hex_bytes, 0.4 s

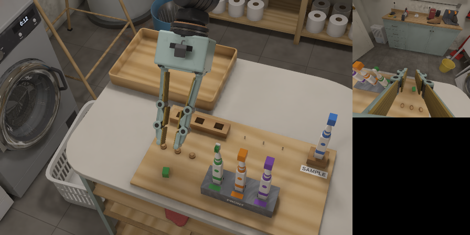R -72 760 552, -23 71 -66, -94 2 34, 30. Camera 1839, -6 78 62, 100 8 0

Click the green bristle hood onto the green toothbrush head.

54191EAC58197EC7EDD48
